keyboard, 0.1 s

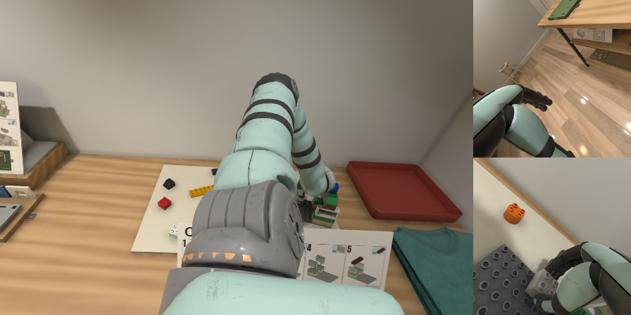R 262 606 557, 0 100 1, 26 -1 96, 27, tips 13 20 104, 20 59 105, 6 60 105. L -296 524 -210, 5 100 0, 99 -5 -11, 81, tips 13 10 103, 18 -89 104, 3 -89 105. Base. Head -84 38. Camera 1445, 4 62 78, 100 -6 0

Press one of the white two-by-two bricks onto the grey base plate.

R> x15
